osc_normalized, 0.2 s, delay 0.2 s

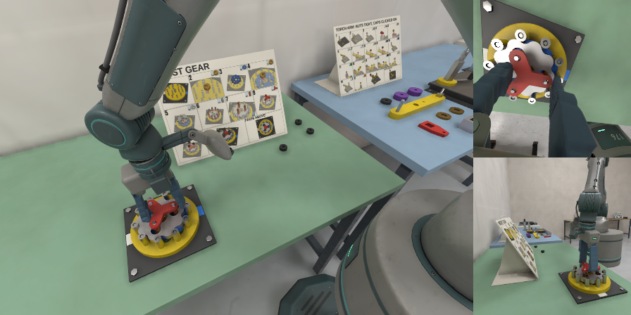R 499 296 78, -3 -11 -99, -27 -95 12, 65. Camera 175 368 499, 57 -45 -69, -65 -76 -4

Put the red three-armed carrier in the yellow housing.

[0.001, 0.001, 0.005, 0.000, 0.000, 0.000, -0.32]
